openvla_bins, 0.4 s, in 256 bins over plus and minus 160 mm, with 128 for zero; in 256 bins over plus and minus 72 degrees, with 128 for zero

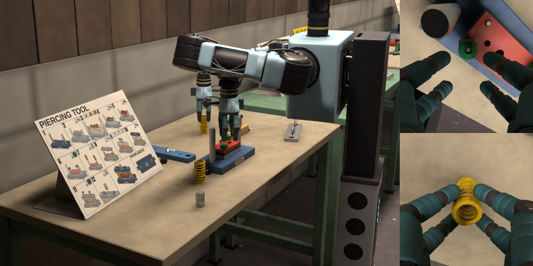R 18 -64 2185, 1 95 30, -4 30 -95, 12, tips 18 -13 131, 19 15 131, -19 17 131, -19 -15 131. L 96 6 1806, 1 95 30, -11 -30 95, 32, tips 18 24 131, 19 -24 131, -19 -23 131, -19 24 131. Base. Camera 665, -1 -95 -30

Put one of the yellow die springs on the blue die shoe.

128 128 128 128 128 128 0 128 134 126 128 119 124 128 119 125 128 137 124 94 115 67 128 123 126 76 128 128 128 128 128 128 128 128 128 128 128 128 128 128 128
